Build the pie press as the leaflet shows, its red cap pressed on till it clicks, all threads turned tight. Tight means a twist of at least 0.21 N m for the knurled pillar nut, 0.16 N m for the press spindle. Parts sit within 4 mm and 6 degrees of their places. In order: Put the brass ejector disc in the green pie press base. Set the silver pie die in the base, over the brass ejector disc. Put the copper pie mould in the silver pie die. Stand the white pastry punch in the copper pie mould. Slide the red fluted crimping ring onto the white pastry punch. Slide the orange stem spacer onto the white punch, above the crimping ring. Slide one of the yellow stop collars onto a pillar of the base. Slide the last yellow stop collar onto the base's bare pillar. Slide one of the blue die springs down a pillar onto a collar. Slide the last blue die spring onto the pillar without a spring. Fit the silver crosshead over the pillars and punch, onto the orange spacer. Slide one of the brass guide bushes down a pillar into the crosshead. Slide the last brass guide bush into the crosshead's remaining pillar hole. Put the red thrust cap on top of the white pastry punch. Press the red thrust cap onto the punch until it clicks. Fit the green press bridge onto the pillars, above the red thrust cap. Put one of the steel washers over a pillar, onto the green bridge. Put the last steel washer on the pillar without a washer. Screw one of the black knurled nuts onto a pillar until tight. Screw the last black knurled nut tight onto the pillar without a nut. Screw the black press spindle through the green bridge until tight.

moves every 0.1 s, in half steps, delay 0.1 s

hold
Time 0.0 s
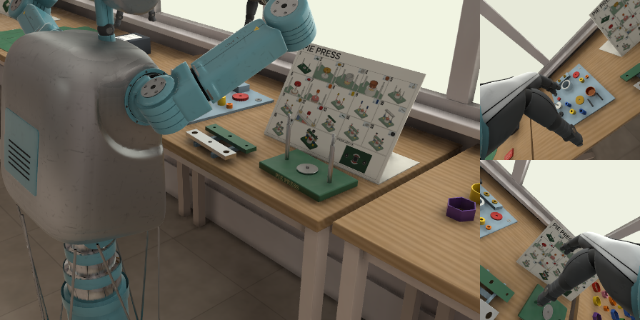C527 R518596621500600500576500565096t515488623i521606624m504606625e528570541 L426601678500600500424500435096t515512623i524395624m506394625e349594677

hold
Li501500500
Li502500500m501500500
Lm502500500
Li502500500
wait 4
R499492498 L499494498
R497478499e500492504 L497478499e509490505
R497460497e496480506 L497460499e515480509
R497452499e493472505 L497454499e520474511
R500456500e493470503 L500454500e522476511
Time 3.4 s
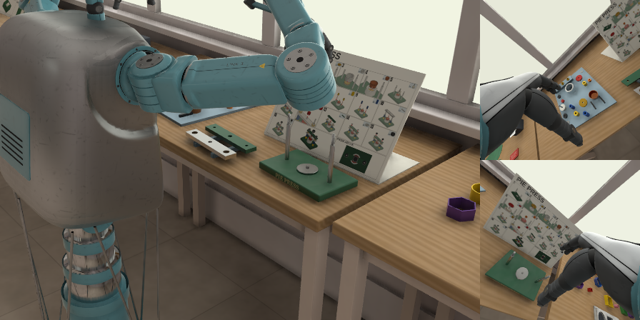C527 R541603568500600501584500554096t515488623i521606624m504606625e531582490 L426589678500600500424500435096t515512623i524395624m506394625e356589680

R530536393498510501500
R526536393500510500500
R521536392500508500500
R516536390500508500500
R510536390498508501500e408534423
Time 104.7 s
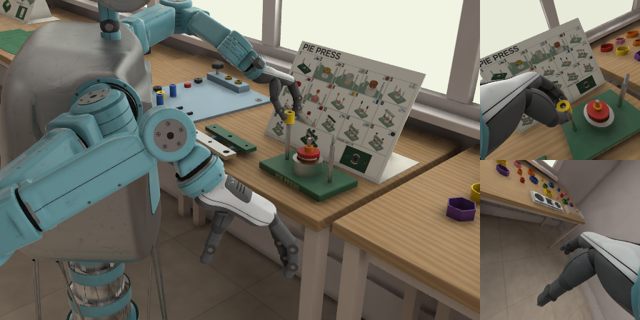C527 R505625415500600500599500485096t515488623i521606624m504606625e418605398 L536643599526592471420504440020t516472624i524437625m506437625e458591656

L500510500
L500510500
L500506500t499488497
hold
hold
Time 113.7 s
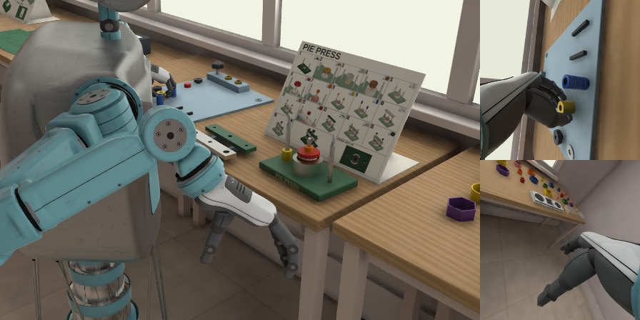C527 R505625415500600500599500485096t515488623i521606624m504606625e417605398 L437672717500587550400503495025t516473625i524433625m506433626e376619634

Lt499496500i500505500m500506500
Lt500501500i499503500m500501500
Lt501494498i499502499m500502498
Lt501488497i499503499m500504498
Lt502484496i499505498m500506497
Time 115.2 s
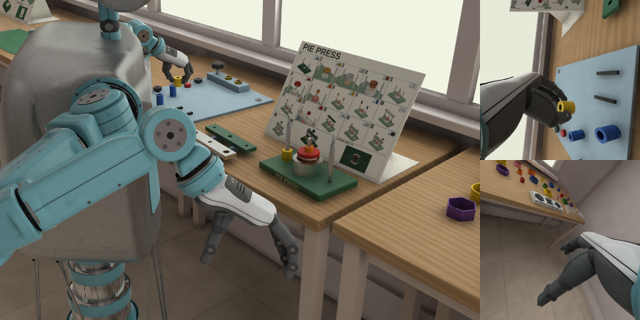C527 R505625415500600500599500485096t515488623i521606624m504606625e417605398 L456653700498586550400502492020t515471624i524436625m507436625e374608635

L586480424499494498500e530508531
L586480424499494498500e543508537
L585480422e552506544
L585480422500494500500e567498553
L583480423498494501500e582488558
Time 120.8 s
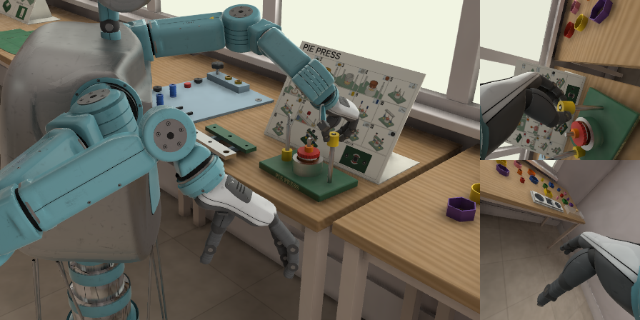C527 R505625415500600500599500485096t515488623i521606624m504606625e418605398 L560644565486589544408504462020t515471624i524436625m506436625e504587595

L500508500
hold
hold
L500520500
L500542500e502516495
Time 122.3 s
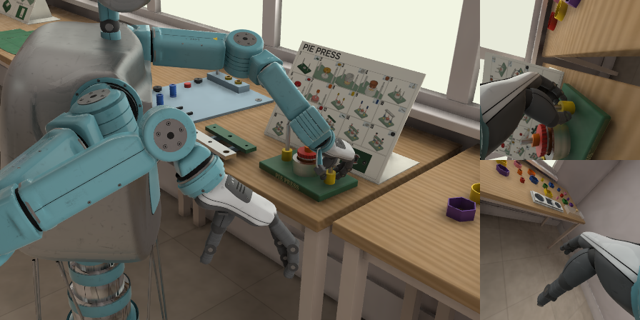C527 R505625415500600500599500485096t515488623i521606624m504606625e418605398 L560669565487589544408505462020t515471624i524436625m506436625e505601592

Lt500491498i499505499m500504499
Lt500497500i500502500m500501500
Lt500501500i500499500m500499500
Lt500501500m500499500
Lt500502500i500498500m500498500
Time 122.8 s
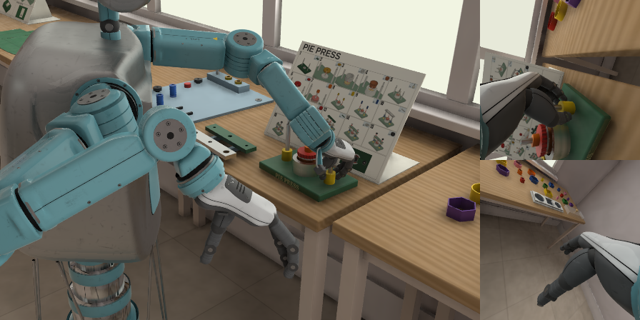C527 R505625415500600500599500485096t515488623i521606624m504606625e418605398 L560669565486589544407504462023t515473624i524435626m506435626e505601592

Lt500502500i500497500m500498500
Lt500505500i500494500m500494500
Lt500506500i500493500m500493500
hold
hold
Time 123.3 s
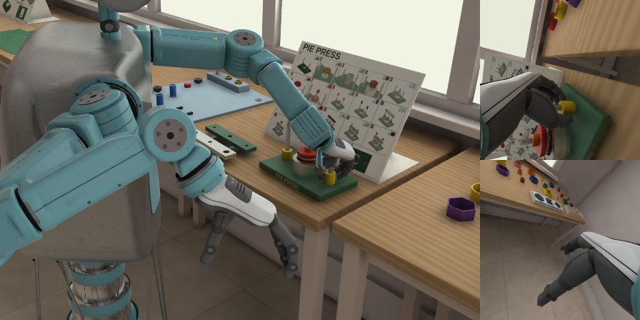C527 R505625415500600500599500485096t515488623i521606624m504606625e418605398 L560669565486589544407504462035t515478624i524428626m506428626e505601592

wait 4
L500498500
L500496500
L500492500
L500476500
L500456500e500468506
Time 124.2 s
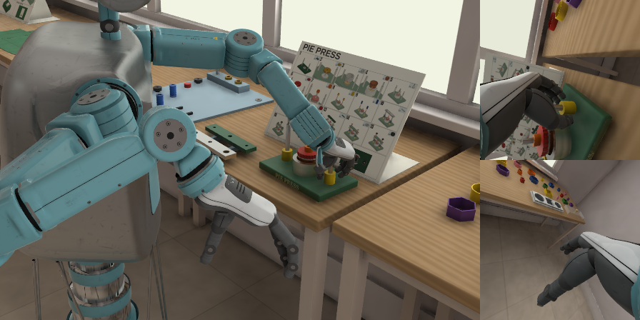C527 R505625415500600500599500485096t515488623i521606624m504606625e418605398 L560668565486589544407504462038t514480624i524427626m506427626e505600593

L500428500e499450509
L500406500e496440512
L500394500
L499398503
L495416509
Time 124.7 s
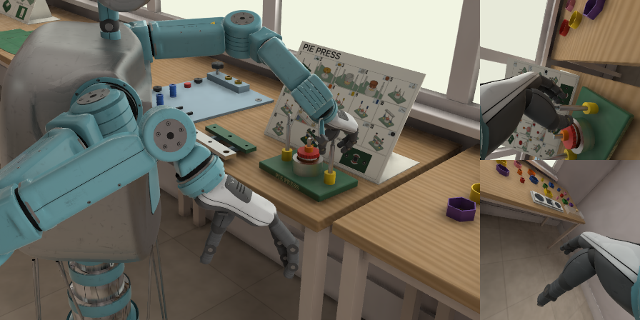C527 R505625415500600500599500485096t515488623i521606624m504606625e417605398 L560649565487589543407505462038t514480624i524427626m506427626e505588595

L489436520498498501500
L473456545497498499500
L459472568495498498500e475476581
L446490586495498498500e463480599
L441500593493498499500
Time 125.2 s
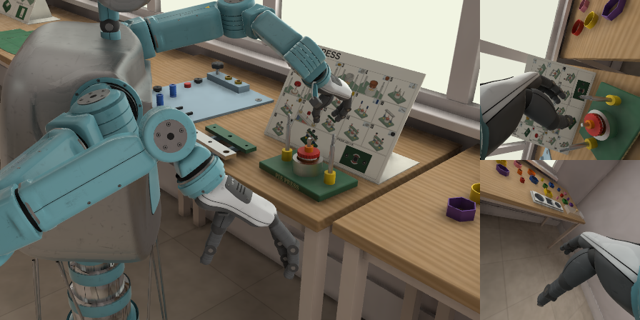C527 R505625415500600500599500485096t515488623i521606624m504606625e417605398 L555633574487590541408505462038t514480624i524427626m506427626e501580607

L439510596493496499500
L439512596493496499500
L439514594493496499500
L439514594493496499500e421510588
L436514593493496499500e411512584
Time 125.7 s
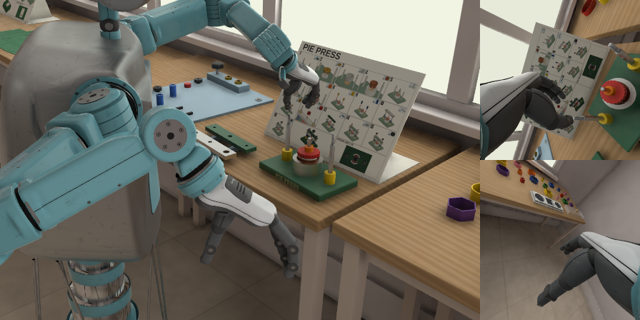C527 R505625415500600500599500485096t515488623i521606624m504606625e417605398 L538635601489593534409504459038t514480624i524427626m506427626e481581639

L436512593493496499500e400516579
L436514593492496497500e389520573
L436514593492498497500
L435514591492496497500
L434514592492496497500
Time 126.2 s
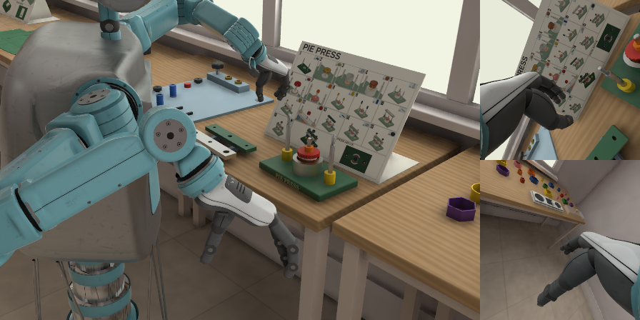C527 R505625415500600500599500485096t515488623i521606624m504606625e417605398 L521639625491596527410504456038t514480624i524427626m506427626e451587658

L434514592492496497500
L431514591492496497500
L431514591494496496500
L430514589494496496500
L429514587492496497500e378544472
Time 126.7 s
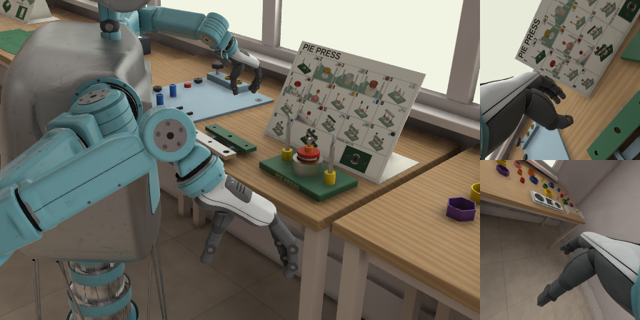C527 R505625415500600500599500485096t515488623i521606624m504606625e417605398 L505642647493598521412504453038t514480624i524427626m506427626e422596661

L428514588492496497500e388544463
L427514586492496497500e401540458
L424514585492496497500
L423514581494498496500
L420512580494498496500
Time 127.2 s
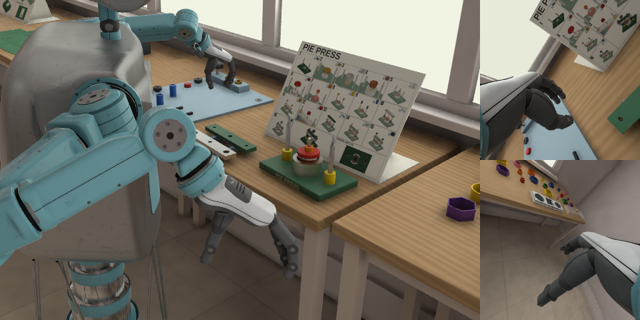C527 R505625415500600500599500485096t515488623i521606624m504606625e417605398 L486646670496599513413503450038t514480624i524427626m506427626e394606652

L417514579494496496500e446520457
L416514575494496496500e456518462
L412514570494498496500e462514464
L410514565494498496500e468510468
L407518557494498496500e473512470
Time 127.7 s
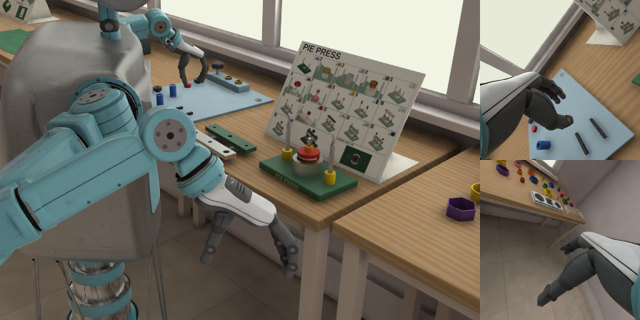C527 R505625415500600500599500485096t515488623i521606624m504606625e417605398 L462650691500600506415504448038t514480624i524427626m506427626e379611639

L404524550495498498500e475514469
L409534537495498498500e479520470
L420542521496498500500
L448542510
L474536504500498500500
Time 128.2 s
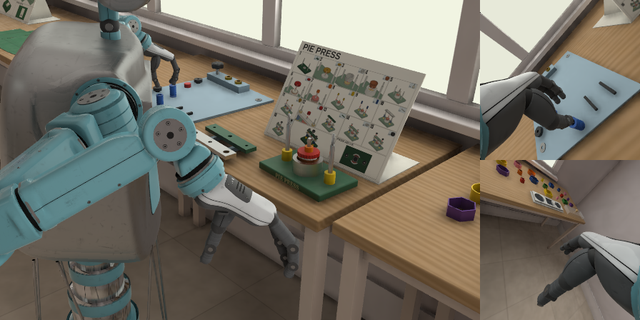C527 R505625415500600500599500485096t515488623i521606624m504606625e417605398 L439658701503600501416503446038t514480624i524427626m506427626e373616632

L491522499
hold
hold
hold
L503510503500502500500
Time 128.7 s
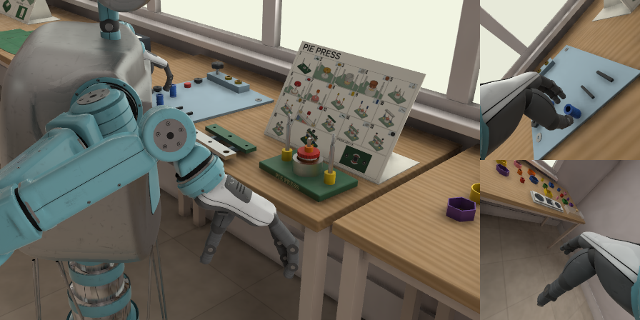C527 R505625415500600500599500485096t515488623i521606624m504606625e417605398 L437662701503600502416503445038t514480624i524427626m506427626e373617631

L505522502
L503528503
L501524502
L500514500
L500506500
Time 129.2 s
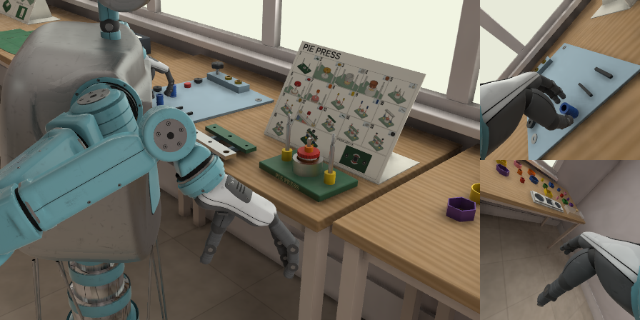C527 R505625415500600500599500485096t515488623i521606624m504606625e417605398 L438667702503600501416503446038t514480624i524427626m506427626e374618632

hold
hold
Lt501496500i500504500m500504500
Lt501494500i500506500m500506500
Li500506500
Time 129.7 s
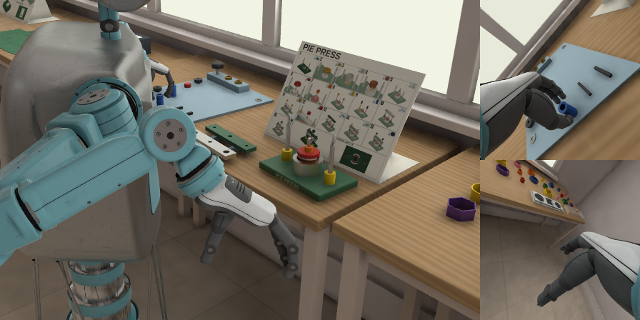C527 R505625415500600500599500485096t515488623i521606624m504606625e417605398 L438668702503600502416503446035t515478624i524428626m506428626e374619632

Lt500495500i500506500m500506500
Lt500496500i500506500m500506500
Lt500496500i500506500m500506500
Lt500495500i500506500m500506500
Lt500495500i500506500m500506500
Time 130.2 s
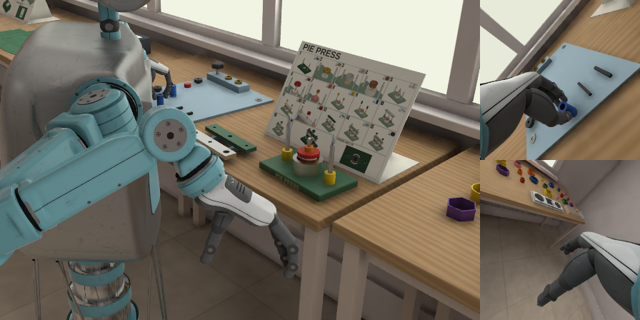C527 R505625415500600500599500485096t515488623i521606624m504606625e417605398 L438668702503600502416503446019t515472625i524438626m506437626e374619632

Lt500499500i499502500m500502499
Lt500494498i499503499m500503498
Lt501488496i499504498m500505497
Lt501485495i499506497m500507497
L500496500t501486496
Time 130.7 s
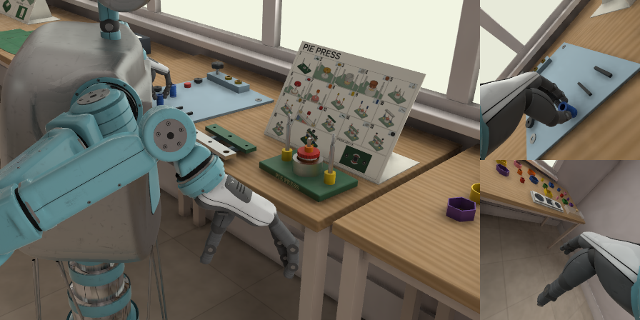C527 R505625415500600500599500485096t515488623i521606624m504606625e417605398 L438668702503600502416503446016t516470624i524440625m506439626e374618632

L502478499t501486496i499507498m500508497
L507458497e497486503
L527440487e499482507
L549432476e503478514
L572436464e512474523
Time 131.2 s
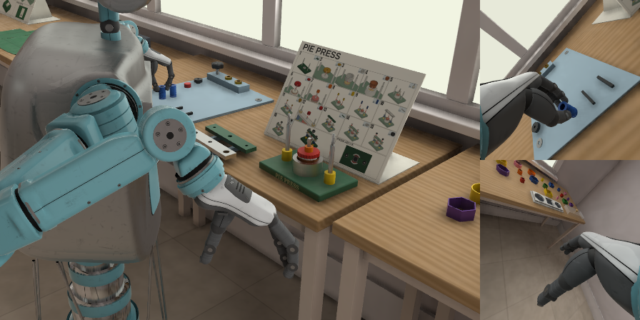C527 R505625415500600500599500485096t515488623i521606624m504606625e418605398 L443656699503600502416503446015t516470624i525440625m507439626e374615633

L586446457500498500500e518474529
L592460450e524480531
L595468447500498500500e532484537
L595472442e537484539
L594472438e543484541
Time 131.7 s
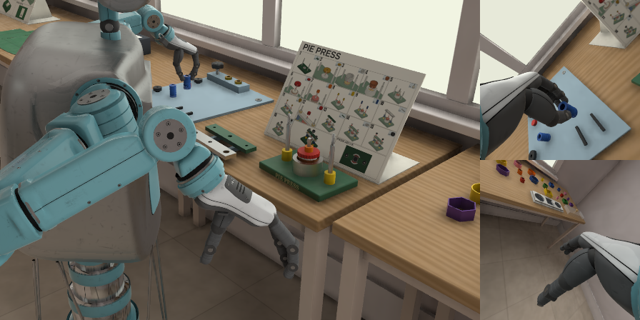C527 R505625415500600500599500485096t515488623i521606624m504606625e418605398 L465646687502600502417503445015t516470624i525440625m507439626e379610640

L590474435500498500500e550484543
L588474434e557484544
L586474431499498498500
L585474427
L581474424500498500500
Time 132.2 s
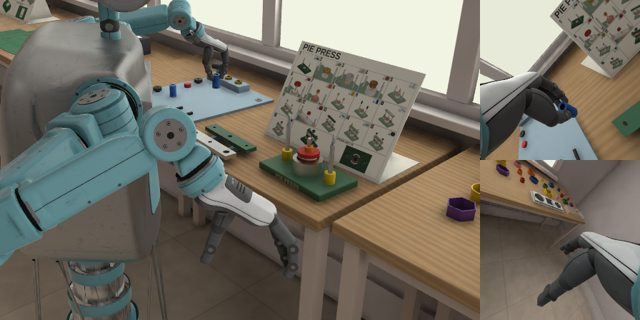C527 R505625415500600500599500485096t515488623i521606624m504606625e417605398 L490639668503600502418503444015t516470624i525440625m507439626e396604653

L578474421500498500500
L577474417
L574474416499498498500
L571474413
L566472413500498500500
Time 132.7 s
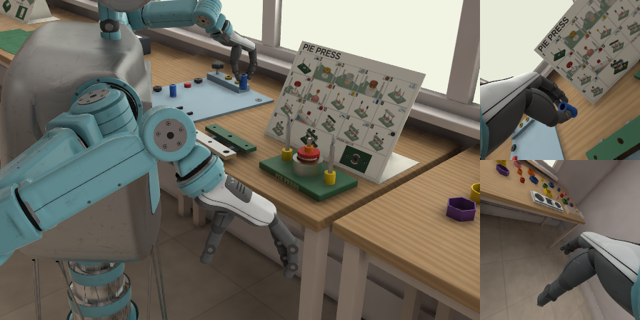C527 R505625415500600500599500485096t515488623i521606624m504606625e417605398 L508633648503600502418504442015t516470624i525440625m507439626e416597660

L563474410
L562474408500498500500e617458491
Re496496502 L559474405e615454479
L556474404500498500500e612452468
L553480401
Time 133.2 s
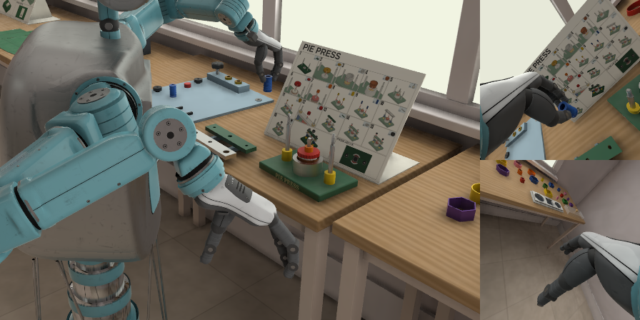C527 R505625415500600500599500485096t515488623i521606624m504606625e417604398 L524626623503600503419504441015t516470624i525440625m507439626e446587659

L550482400
L540496408
L533508422499498498500
L522522448
L512528471
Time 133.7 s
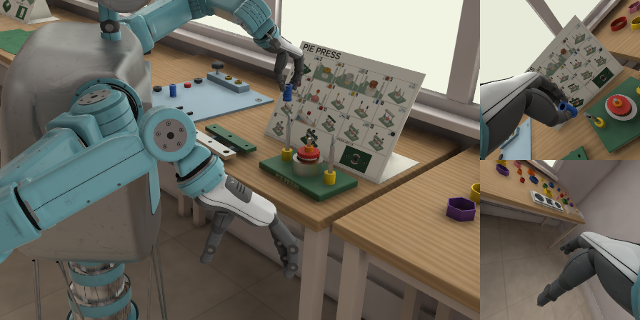C527 R505625415500600500599500485096t515488623i521606624m504606625e417605398 L535624600503600503420504440015t516470624i525440625m507439626e472579646

L504520490
hold
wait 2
L498502501
L498506501
L498510501
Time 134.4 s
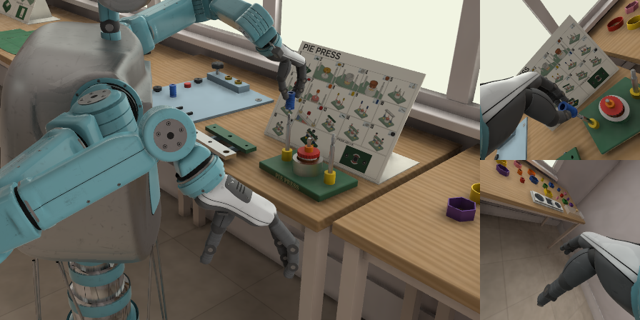C527 R505625415500600500599500485096t515488623i521606624m504606625e417605398 L536628598503600502420504440015t516470624i525440625m507439626e475581644

L498512501
L498512501
L500512500
L500512500
L500512500
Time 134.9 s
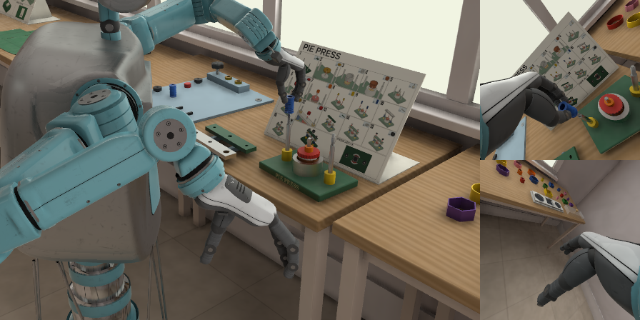C527 R505625415500600500599500485096t515488623i521606624m504606625e417605398 L536631598503600502420504440015t516470624i525440625m507439626e476582644

L500512500e501496497
L500512500e501496497
L500510500t502486497
L500512500
L500510500
